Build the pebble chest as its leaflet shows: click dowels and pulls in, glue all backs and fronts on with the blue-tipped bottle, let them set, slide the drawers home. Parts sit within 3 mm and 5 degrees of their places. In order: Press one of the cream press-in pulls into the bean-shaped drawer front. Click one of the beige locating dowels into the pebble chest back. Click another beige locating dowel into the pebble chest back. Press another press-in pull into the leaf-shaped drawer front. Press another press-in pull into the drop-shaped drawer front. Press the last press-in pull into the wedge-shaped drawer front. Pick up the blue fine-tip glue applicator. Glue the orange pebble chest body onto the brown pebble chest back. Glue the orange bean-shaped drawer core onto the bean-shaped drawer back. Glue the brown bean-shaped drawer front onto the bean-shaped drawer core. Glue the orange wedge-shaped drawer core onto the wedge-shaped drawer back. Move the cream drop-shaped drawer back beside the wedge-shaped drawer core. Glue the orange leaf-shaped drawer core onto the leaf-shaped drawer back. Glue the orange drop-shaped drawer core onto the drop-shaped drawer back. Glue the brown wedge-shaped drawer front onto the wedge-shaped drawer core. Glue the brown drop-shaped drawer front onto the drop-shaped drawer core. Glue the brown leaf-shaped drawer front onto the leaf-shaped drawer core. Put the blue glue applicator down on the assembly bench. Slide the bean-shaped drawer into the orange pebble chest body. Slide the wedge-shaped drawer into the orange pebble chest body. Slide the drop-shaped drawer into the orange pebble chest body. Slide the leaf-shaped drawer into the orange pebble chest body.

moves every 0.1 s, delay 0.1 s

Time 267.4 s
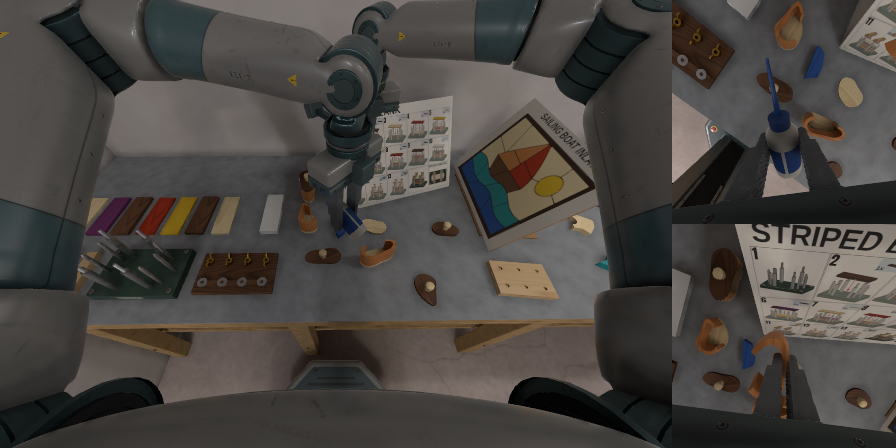C553 R514596381500600500597500523006e584523332 L500596325500600500569500573037e416521336 E500552

B505438501
B504443501
B504451500
B503461499
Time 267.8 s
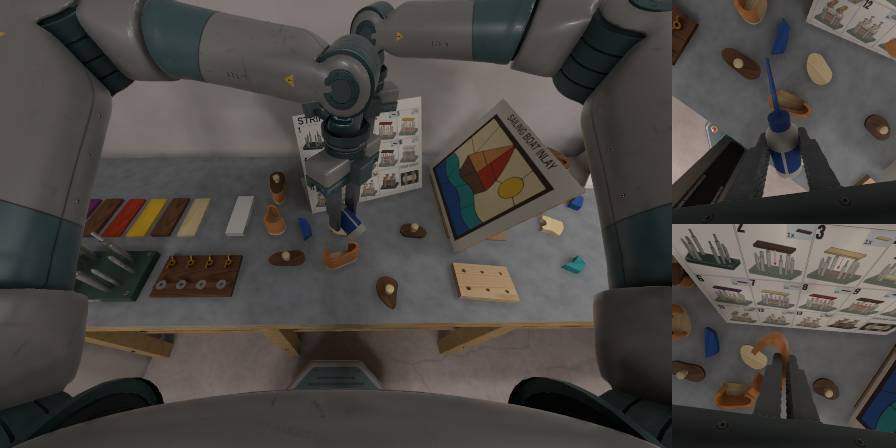C553 R514596381500600500597500523006e581523332 L499596325500600500569500573037e413521336 E500552

B502475499
B500489500
hold
hold
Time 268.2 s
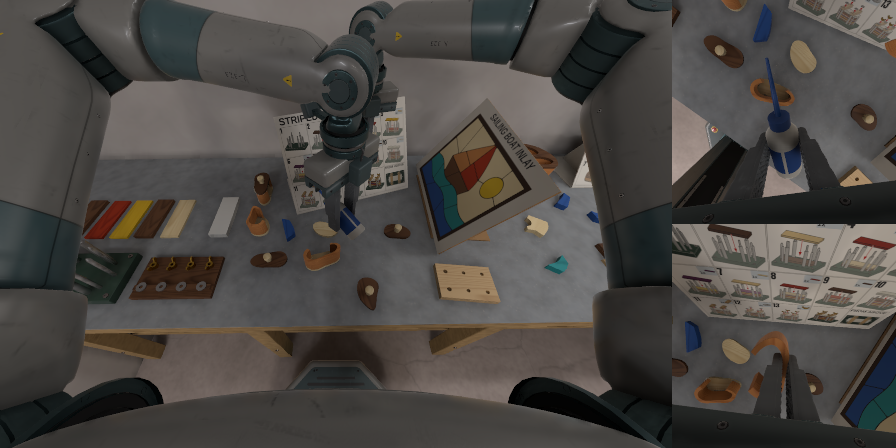C553 R513596381500600500597500523006e582523332 L498596325500600500569500573037e414521336 E500552

hold
hold
hold
hold
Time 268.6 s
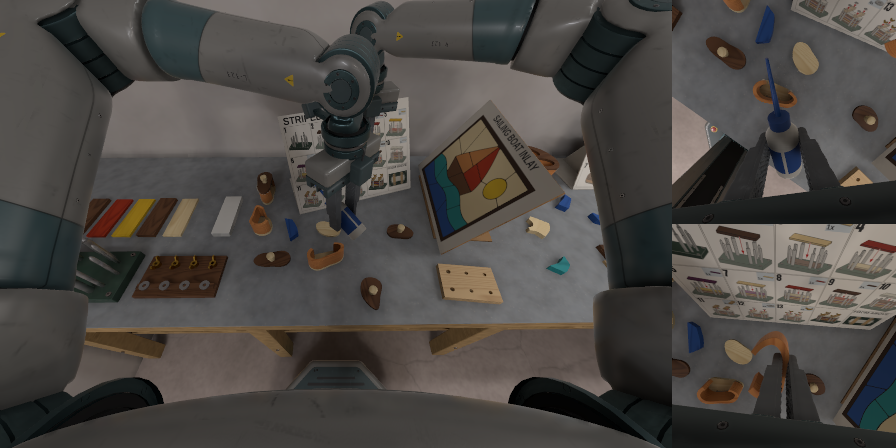C553 R514596381500600500597499523006e584523332 L500596325500600500569500573037e416521336 E500552

hold
hold
hold
hold
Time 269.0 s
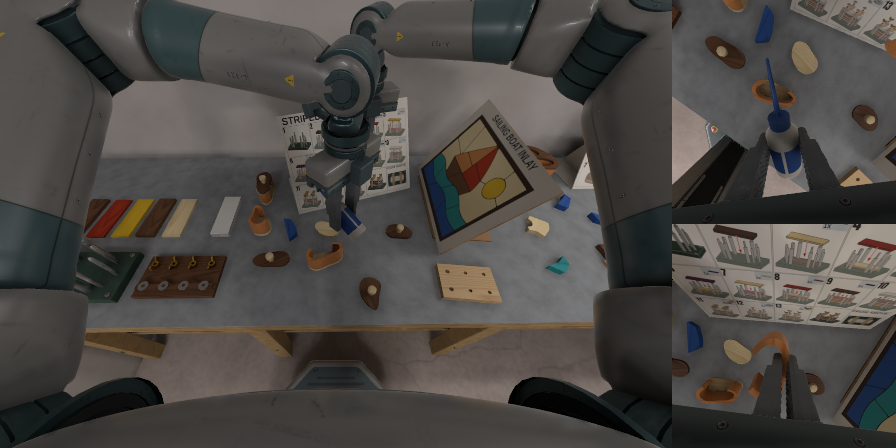C553 R514596381500600500597500523006e584523332 L500596325500600500569500573037e416521336 E500552

hold
R506499504500507500500 L501507507500496500500
R513499510500516500500 L502517516500491500500
R523499519500528500500 L505532530500484500500
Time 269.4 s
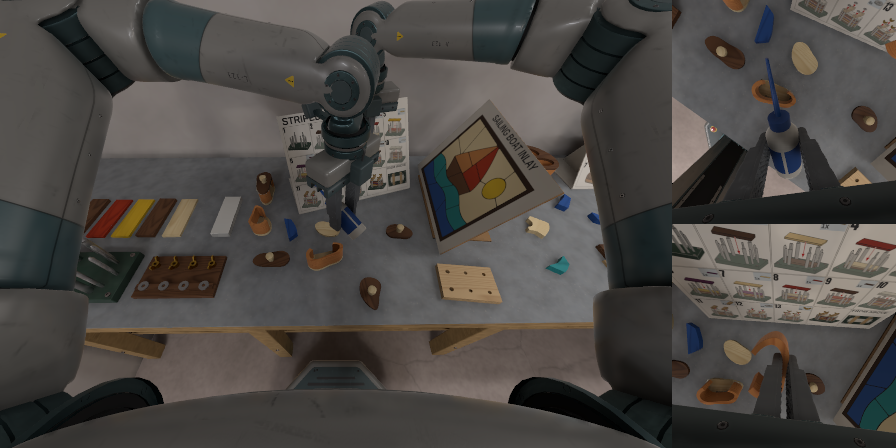C553 R515596382500600500598500520006e584523333 L500597326500600500567500574037e416521336 E500552

R531499526500537500500 L507543542501478500500
R536499531500544500500 L508551550501474500500
R538499532501546500500 L508553552501473500500
R536499529501543499500 L507549548501475500500
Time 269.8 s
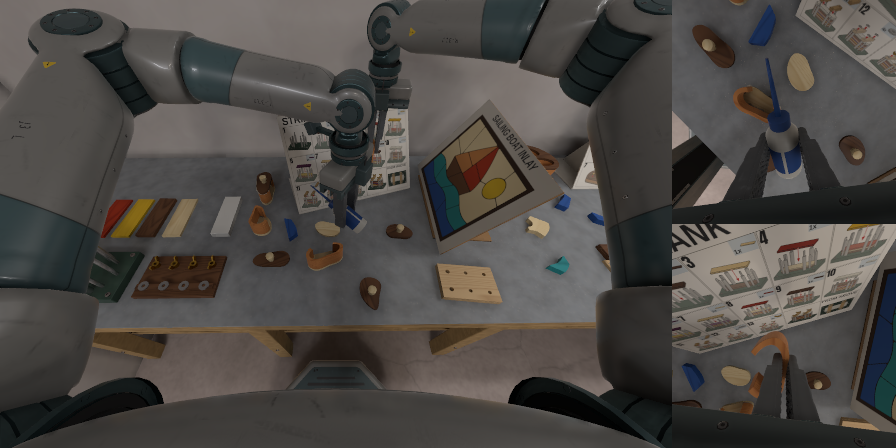C553 R524596390500600500598500480006e586524332 L502610339500600499549501587037e418529339 E500552

R531498525501537499500 L505542541501478500500
R523498518501528499500 L504531530502483500500
R516498512501520500500 L503521521502488500500
R508499506 L501512511
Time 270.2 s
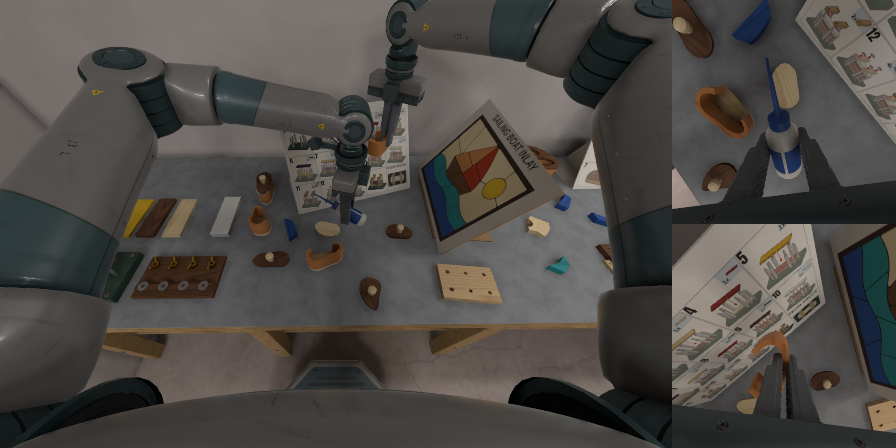C553 R534596398500600500583500444006e588524331 L504624351500600499527501596037e421539341 E500552

R504499503500505500500
R501499500
hold
hold
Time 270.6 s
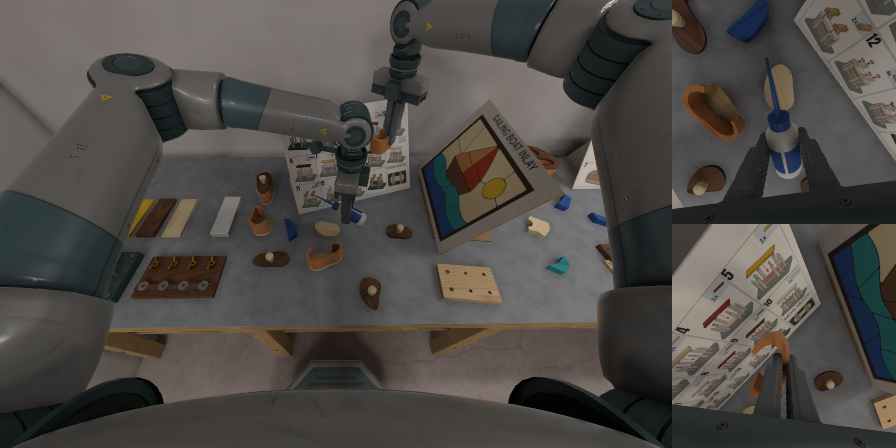C553 R536596399500600500579500438006e588524331 L504626354500600500523500597037e422541341 E500552

L505500497498500492500
L510501495496500484500
L517502492493500472500
L522502490491500462500
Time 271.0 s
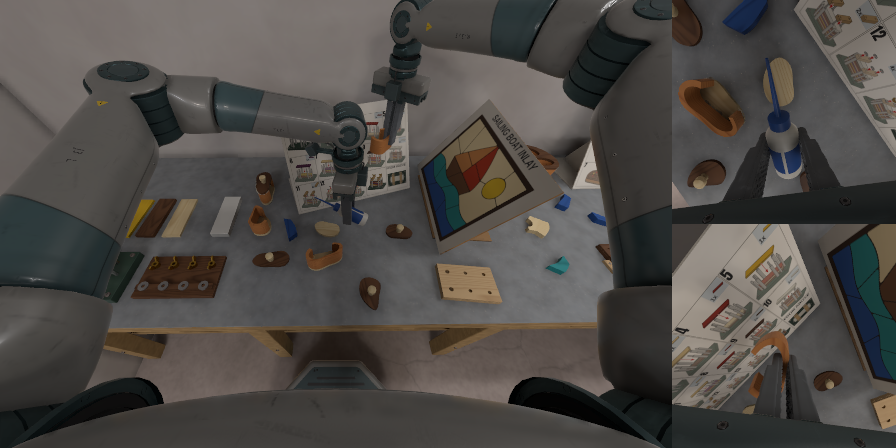C553 R536596399500600500579500438006e588524332 L507627353513599497523500597037e415546341 E500552

L526501488490499455500
L527500487489499451500
L527498488489499451500
L525498489490500453500
